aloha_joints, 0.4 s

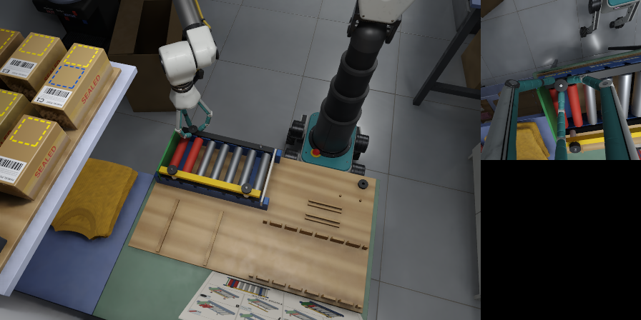R joints 45 85 -71 120 73 -70 -11, 397 -469 862, 0 0 -100, 67 74 0, 30, tips 0 -21 199, 19 10 199, -18 12 199. Torso joints 436. Base. Camera 952 -140 1765, -47 -15 -87, -27 96 -2
[0.794, 1.488, -1.240, 2.087, 1.279, -1.215, -0.193, 0.17, 0.000, -0.021, 0.199, 0.019, 0.010, 0.199, -0.018, 0.012, 0.199, 0.436, 0.000, 0.000, 0.000]

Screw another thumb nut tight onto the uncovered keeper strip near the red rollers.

[0.828, 1.488, -1.280, 2.089, 1.271, -1.210, -1.226, 0.20, 0.000, -0.024, 0.200, 0.021, 0.011, 0.199, -0.020, 0.012, 0.199, 0.436, 0.000, 0.000, 0.000]
